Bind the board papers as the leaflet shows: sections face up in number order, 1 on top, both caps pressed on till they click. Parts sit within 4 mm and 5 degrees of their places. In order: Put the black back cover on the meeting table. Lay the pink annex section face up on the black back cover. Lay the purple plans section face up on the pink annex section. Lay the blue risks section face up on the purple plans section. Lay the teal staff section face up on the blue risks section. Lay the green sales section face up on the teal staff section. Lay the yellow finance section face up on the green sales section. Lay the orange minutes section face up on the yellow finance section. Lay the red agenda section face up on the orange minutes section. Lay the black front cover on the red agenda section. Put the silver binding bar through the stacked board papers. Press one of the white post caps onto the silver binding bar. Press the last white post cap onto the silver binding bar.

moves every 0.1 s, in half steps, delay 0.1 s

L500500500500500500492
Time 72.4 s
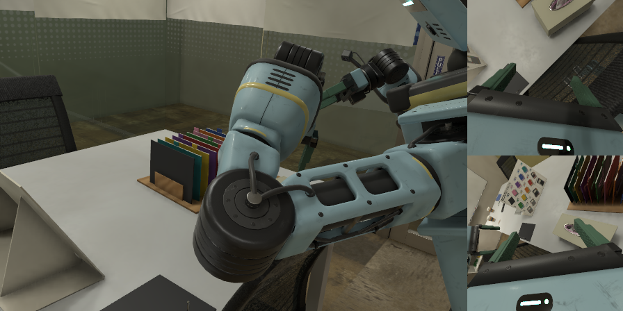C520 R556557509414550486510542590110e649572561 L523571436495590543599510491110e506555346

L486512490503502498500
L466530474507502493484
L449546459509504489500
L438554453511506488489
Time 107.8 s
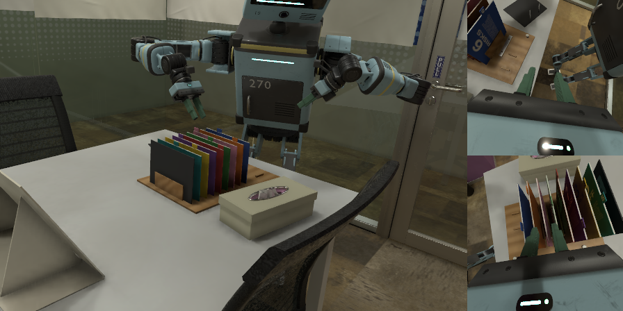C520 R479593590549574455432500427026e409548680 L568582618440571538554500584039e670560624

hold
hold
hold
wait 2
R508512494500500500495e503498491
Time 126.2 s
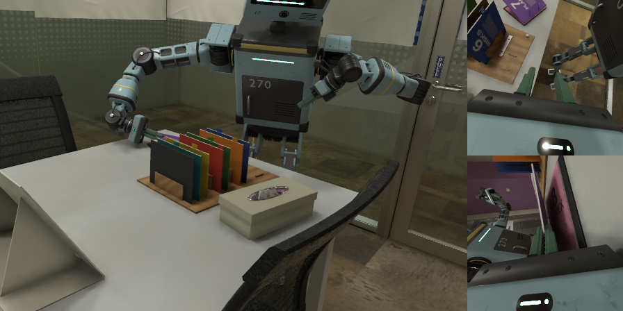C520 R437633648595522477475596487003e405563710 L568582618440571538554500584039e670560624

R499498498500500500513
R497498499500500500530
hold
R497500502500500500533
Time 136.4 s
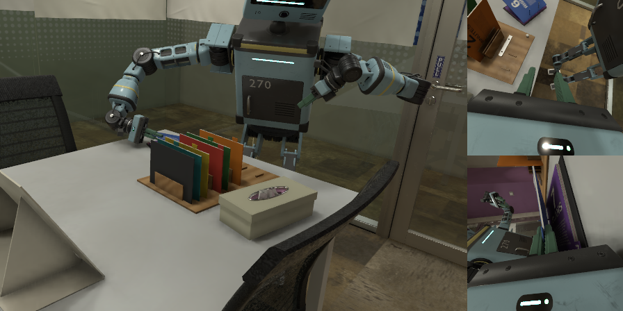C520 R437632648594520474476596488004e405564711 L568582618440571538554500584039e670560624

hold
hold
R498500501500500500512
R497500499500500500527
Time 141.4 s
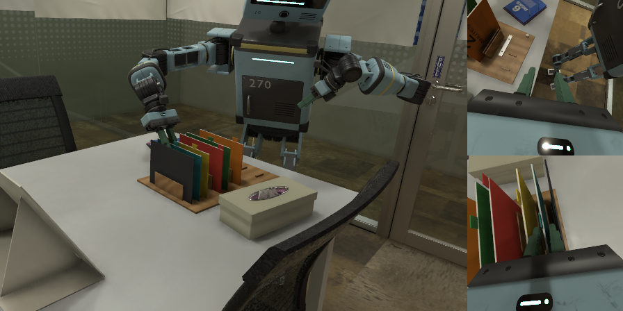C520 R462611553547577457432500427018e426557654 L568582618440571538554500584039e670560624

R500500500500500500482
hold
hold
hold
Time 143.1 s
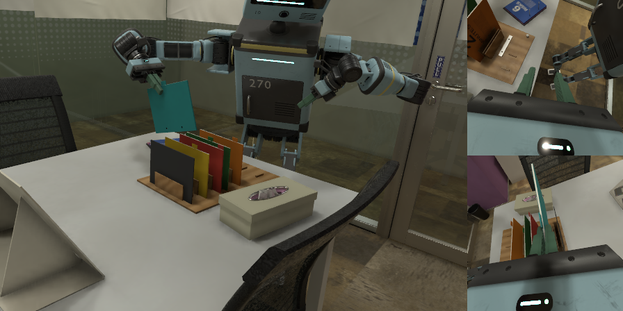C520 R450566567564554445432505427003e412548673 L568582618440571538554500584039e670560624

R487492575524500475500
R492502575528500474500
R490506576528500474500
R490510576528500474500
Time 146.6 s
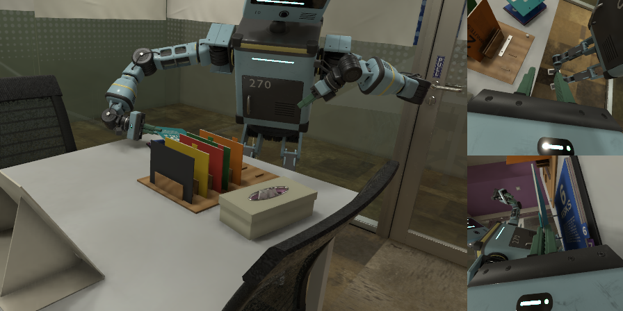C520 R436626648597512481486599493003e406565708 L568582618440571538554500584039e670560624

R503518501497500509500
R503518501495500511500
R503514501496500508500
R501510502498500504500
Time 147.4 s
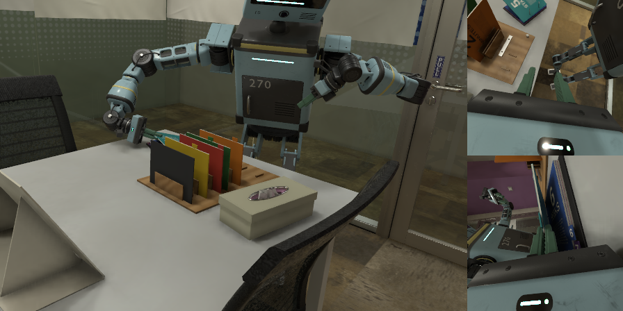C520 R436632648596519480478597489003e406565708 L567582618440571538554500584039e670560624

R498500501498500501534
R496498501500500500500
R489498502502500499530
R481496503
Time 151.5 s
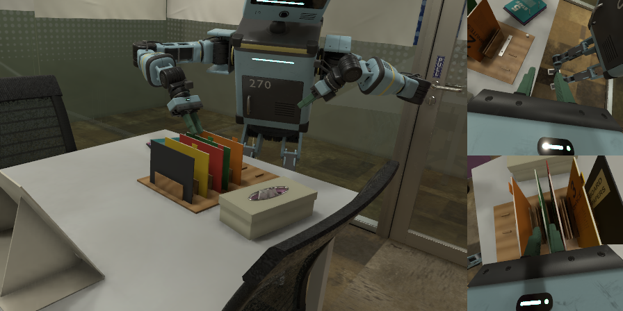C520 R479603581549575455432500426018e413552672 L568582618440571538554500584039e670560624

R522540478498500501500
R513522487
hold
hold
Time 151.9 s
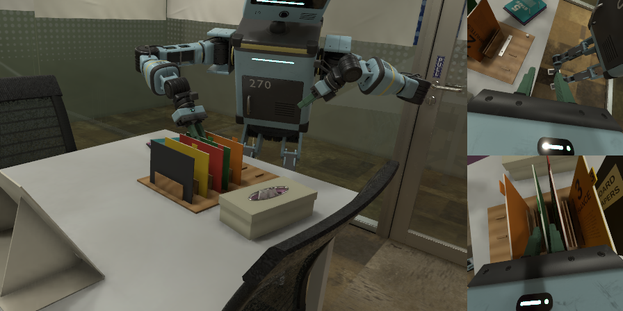C520 R483611577549575455432500426018e416556666 L568582618440571538554500584039e670560624

R500500500499500498482
R500500500
hold
hold
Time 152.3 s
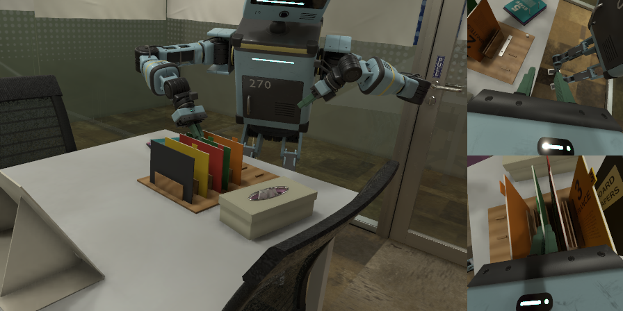C520 R483611577549574455432500426004e416556667 L568582618440571538554500584039e670560624

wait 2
R500464500
R501428502e495464503
R499402503499500498500
R496396508498500494500
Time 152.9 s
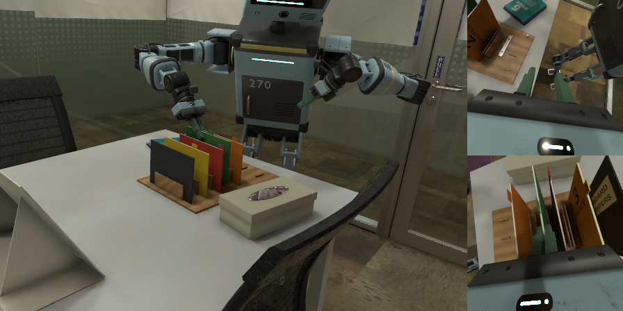C520 R483604577549574455432500426003e416552667 L567582618440571538554500584039e670560624

R478402522500500486500
R461416535503502476500
R449438546512506471500
R445456551519506471500
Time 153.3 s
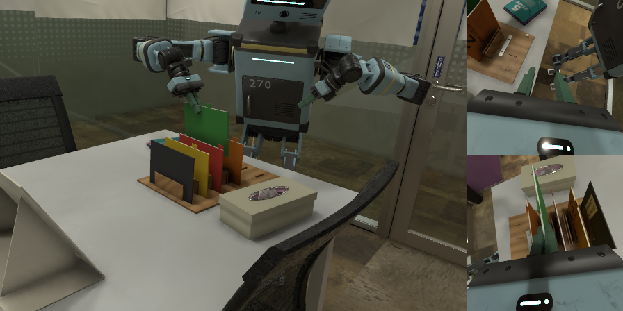C520 R479583581556570455432507427003e411547675 L568582618440571538554500584039e670560624

R442464550523506470500
R442468550523506470500
R444474554525504472500
R445480555525506472500e488498551
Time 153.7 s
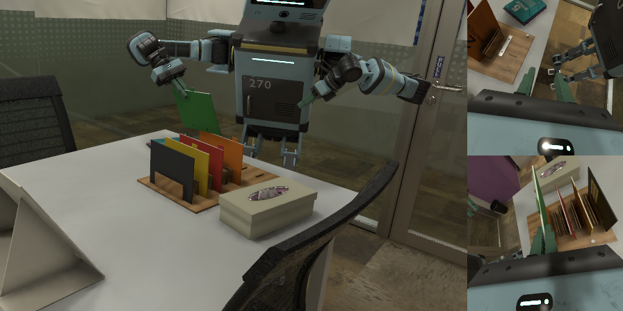C520 R466574592568563463433534434003e407548687 L568582618440571538554500584039e670560624

R448492556523506470500e490500550
R452506558523506470500
R457522562525506472500
R461532564525506472500
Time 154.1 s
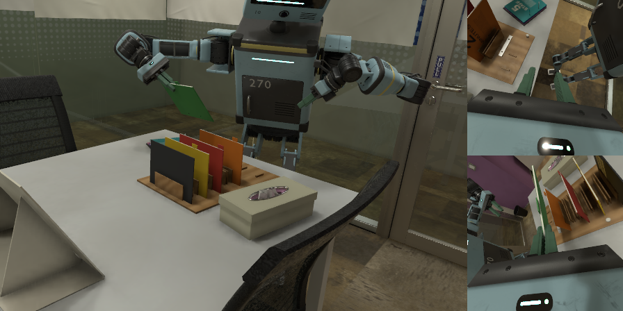C520 R454572604579553470440559446003e405548698 L568582618440571538554500584039e670560624

R465546566523504470500
R469560569523504470500
R473570568523506473500
R476578566522506476500
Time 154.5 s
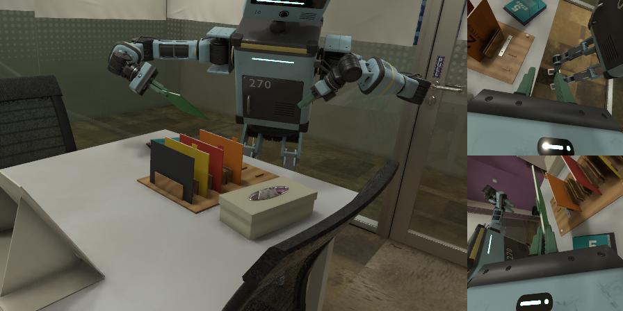C520 R446582619589540476454579461003e404551709 L568582618440571538554500584039e670560624

R479580566521504477500
R481580565520504475500
R480580564520504475500
R479580562521504477500
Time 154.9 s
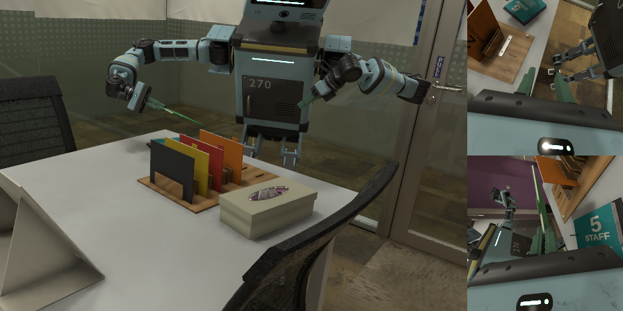C520 R442597632593528477466591475003e404553716 L568582618440571538554500584039e670560624

R482574553518504481500
R486566540513504484500
R489558527509502489500
R491548515506500494500
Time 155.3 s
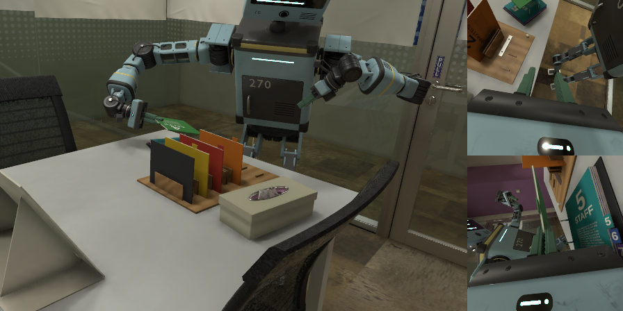C520 R437616645596514477483598490003e405558715 L568582618440571538554500584039e670560624

R496530508503500498500
R499512503
R500504500
hold
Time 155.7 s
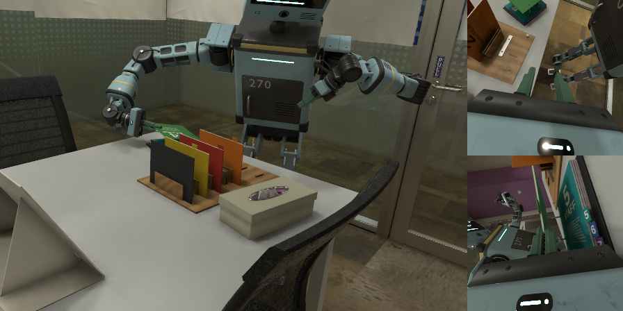C520 R436623647597512477486599493003e405562712 L567582618440571538554500584039e670560624

hold
hold
hold
R500504500e498502489
R499510498501498497500e501504483
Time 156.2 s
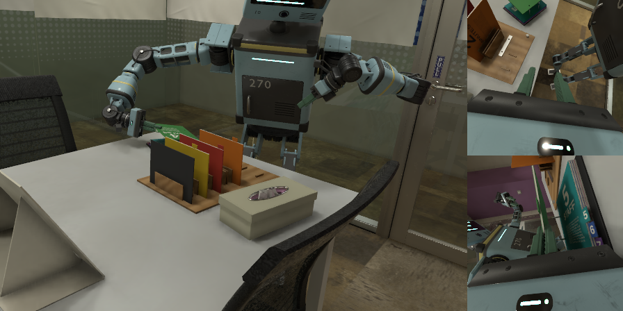C520 R436623647596513477486599493003e405562712 L568582618440571538554500584039e670560624

R499512498
R500514500
R501516502
R500514500498500501500
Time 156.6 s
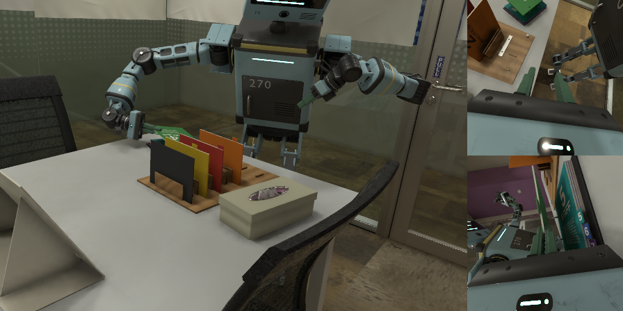C520 R436626647597512478487599494003e405564709 L568582618440571538554500584039e670560624

R500516500496500505500
R500520500495500511500
R498518501495500511500
R498514501496500508500
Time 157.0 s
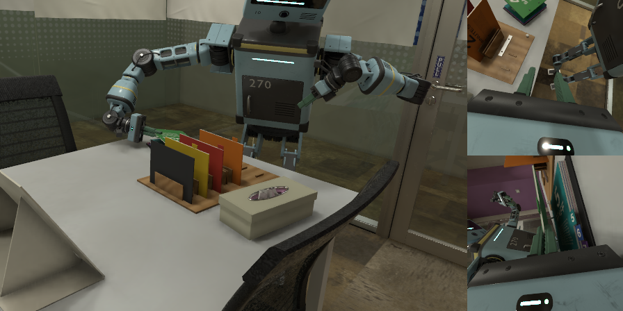C520 R436629647597514478484598492003e406565708 L568582618440571538554500584039e670560624

R497510499497500507500
R497506499
R497504499498500504500
hold
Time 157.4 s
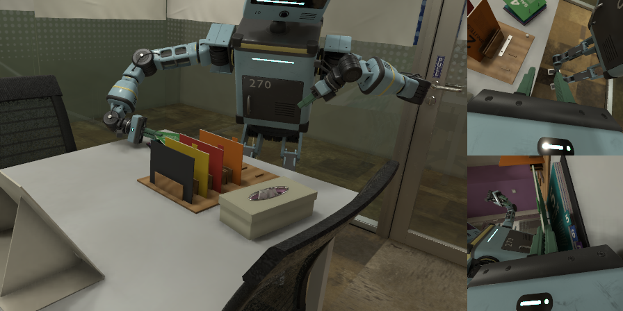C520 R436631648596516477481598490003e406565708 L568582618440571538554500584039e670560624

hold
R496500498501500502514
R494498499501500502531
R494498502
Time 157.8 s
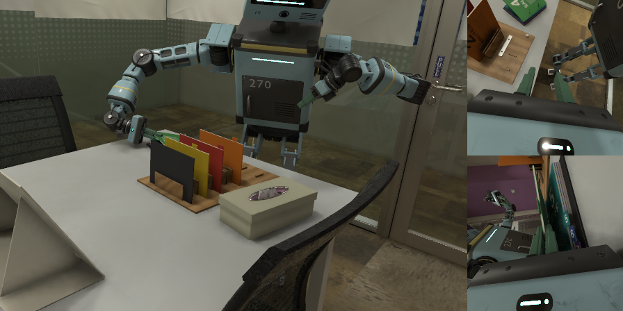C520 R436632648596517477480597490012e406565708 L568582618440571538554500584039e670560624

R491498504498500501519
R482496505
R469494508500500500508
R454490511
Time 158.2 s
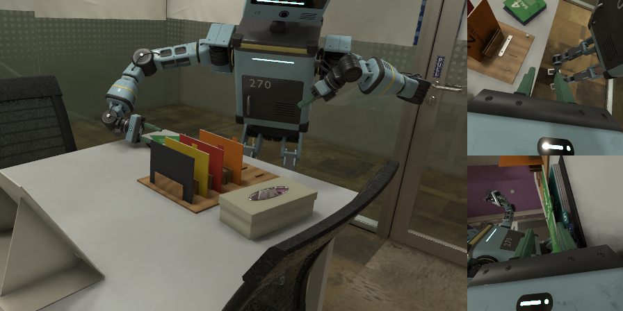C520 R434631648596518477479597490045e406565708 L568582618440571538554500584039e670560624

R447484514
R470466498496498505500
R500448478492496510495
R521444452487494516500
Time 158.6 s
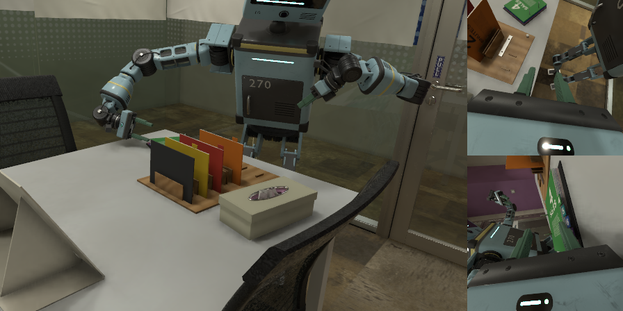C520 R425627649595519477478597489053e405564709 L567582618440571538554500584039e670560624

R531452434482494524494
R534460427480494528500
R531464427480492528495
R531466424480492528500
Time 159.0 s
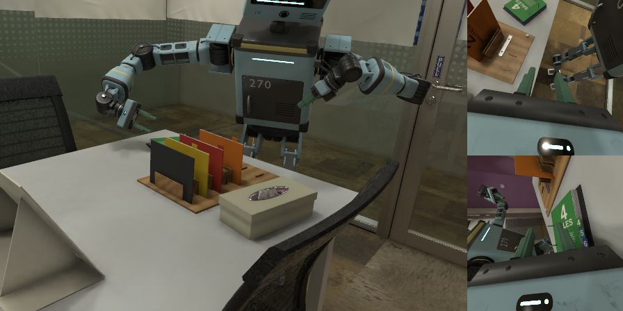C520 R431616637592532478463590475043e404558710 L568582618440571538554500584039e670560624

R531468424480492528500
R533468426480492528500e500486467
R531470424478494529495
R531472424478494529500
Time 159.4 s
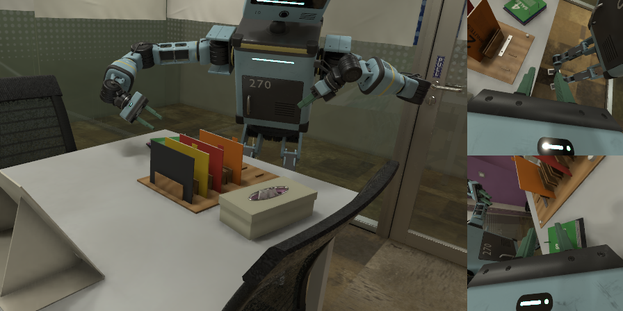C520 R438609620585547478448575459038e404556704 L568582618440571538554500584039e670560624

R531476424480492528497
R531478424480492528500
R530480422478492529497
R529482424478494529500
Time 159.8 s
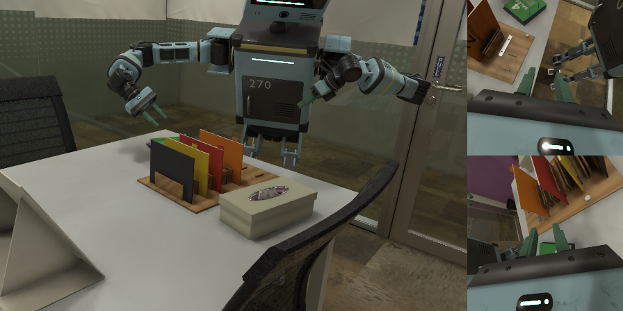C520 R445603603575560474437555445030e405554694 L568582618440571538554500584039e670560624

R529484424480494528500
R530488422480492528500
R530492422478492529500e521482441
R529492424478494529500
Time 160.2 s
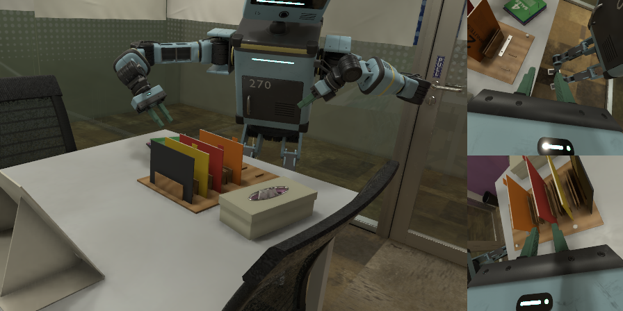C520 R452600586563570467432530433027e409553681 L568582618440571538554500584039e670560624

R528490426480494528500
R524494439484494523500
R517496453488496518500
R508498473492498510500
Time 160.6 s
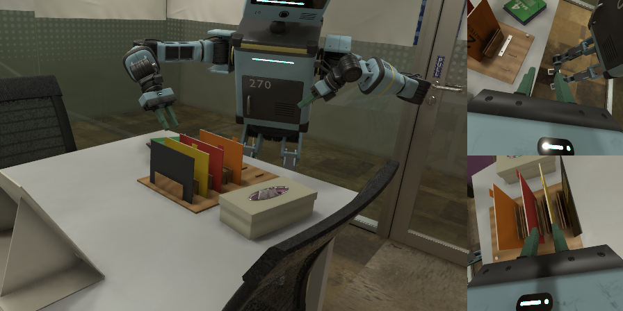C520 R458598572552576460432509427027e414549669 L568582618440571538554500584039e670560624

R504498488496500505500
hold
hold
hold
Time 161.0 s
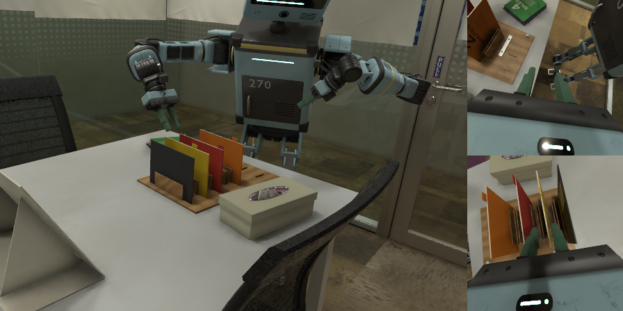C520 R460598567547577457433500426027e416549666 L568582618440571538554500584039e670560624

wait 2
R509516492500500500493
R517534482499500498491
R522544476
R524544475
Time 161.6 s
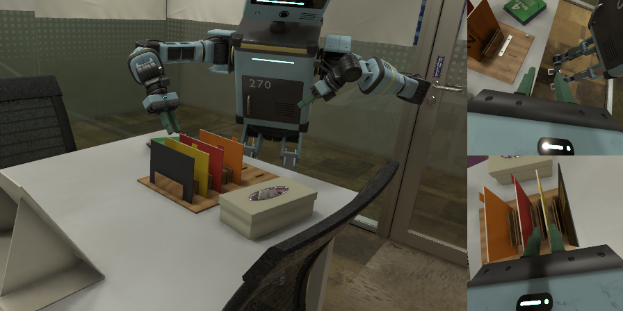C520 R461601565548577457433500426018e417551664 L568582618440571538554500584039e670560624

R525544476
R522538478498500501500
R514524488
hold
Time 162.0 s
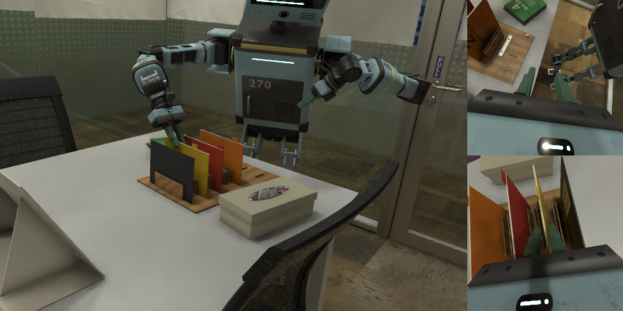C520 R467611560548576456433500426018e422555658 L568582618440571538554500584039e670560624

hold
R500500500500500500482
hold
R500500500
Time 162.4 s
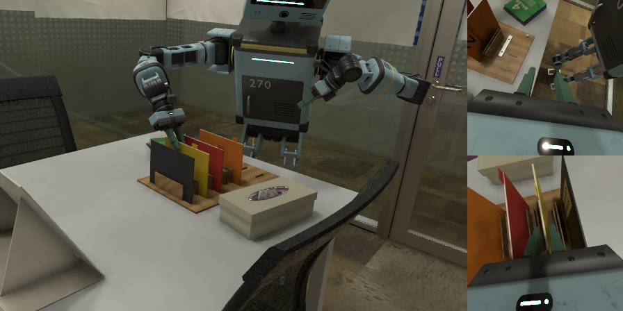C520 R467612559548576456433500426011e422556658 L568582618440571538554500584039e670560624

hold
hold
hold
R500466500
R498430501
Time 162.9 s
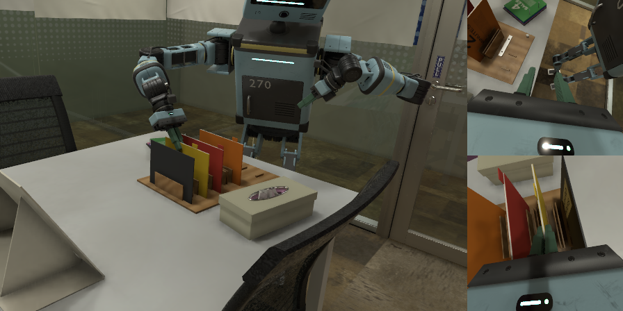C520 R467611559548576456433500426003e422556658 L568582618440571538554500584039e670560624

R493404507498500497500e485454517
R482400519494500492500
R459414536492500484500
R439438550493500478500
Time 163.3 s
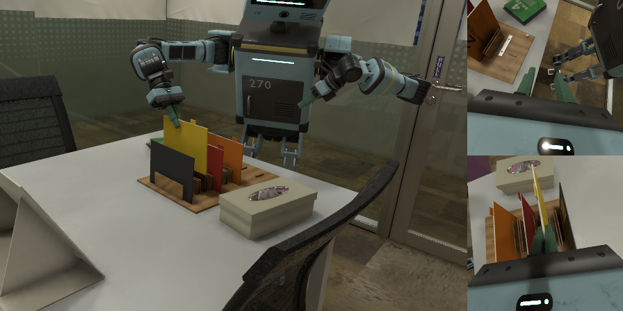C520 R464591562551573454432500426003e419548661 L568582618440571538554500584039e670560624

R421472555504502473500
R413496553515504471500
R410512552522504471500
R410516552525504472500
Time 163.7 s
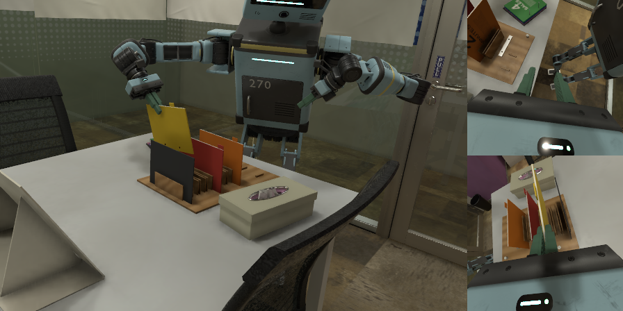C520 R446586574563565457432518429003e412550674 L568582618440571538554500584039e670560624

R414518555525506472500e493508512
R421518555526506473500
R430518558526504473500
R445522562525504472500
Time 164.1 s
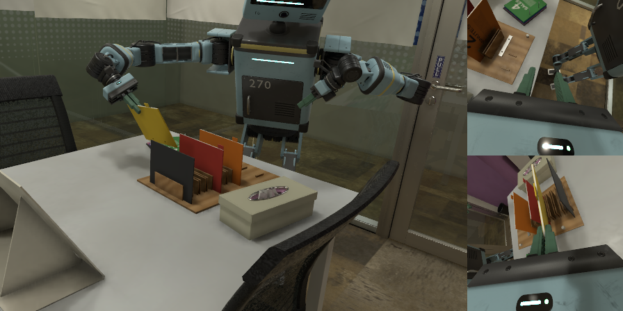C520 R430589584573559465435542436003e410552678 L568582618440571538554500584039e670560624

R460526567525504472500
R474528573526504473500
R489532577526504473500
R504534582525504472500
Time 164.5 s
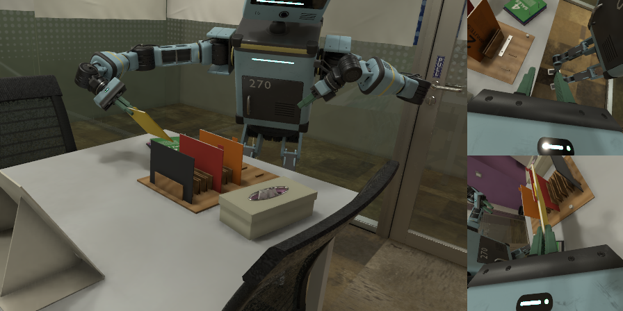C520 R420595601584547474446569451003e409557682 L568582618440571538554500584039e670560624

R518536586525504472500
R530536588525504472500
R538538590526504473500
R543540591524504475500
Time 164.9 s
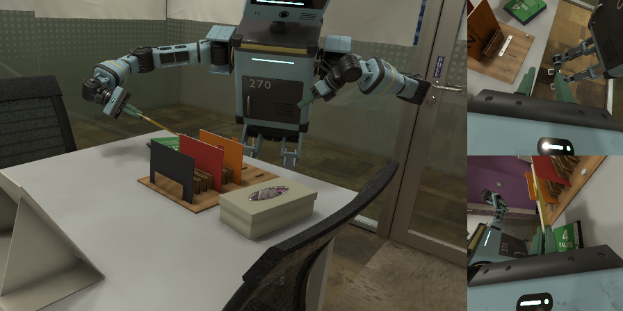C520 R424603620592533478461586468003e406560696 L568582618440571538554500584039e670560624

R547540589523504473500
R545540586523504473500
R535542575519502478500
R524546561515502483500e501502516
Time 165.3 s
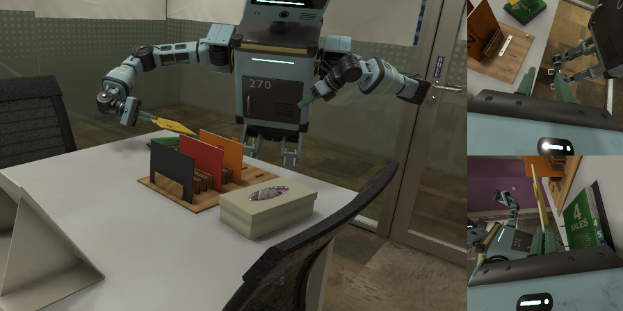C520 R433611637596520480477596484003e405560710 L568582618440571538554500584039e670560624

R512548540511500488500e502510496
R502544521507500493500
R499530510505500497500
R499514503
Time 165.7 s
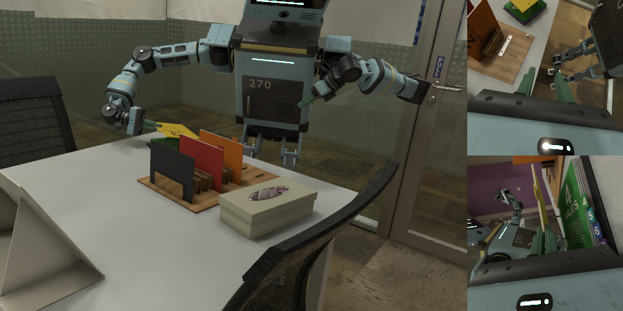C520 R436621647597512480486599493003e405562711 L568582618440571538554500584039e670560624

R500504500
hold
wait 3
R500506500
R500512500
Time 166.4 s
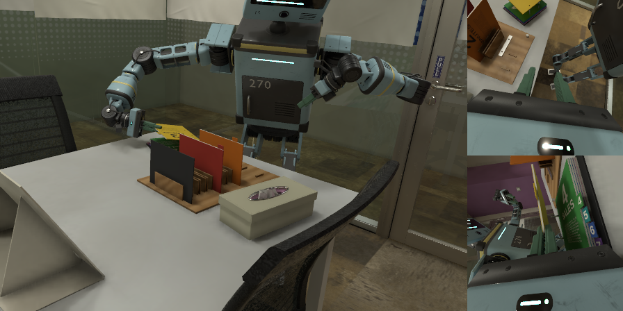C520 R436623647597512480486599493003e405563710 L568582618440571538554500584039e670560624

R500514500
R500512500
R501514502
R501516502
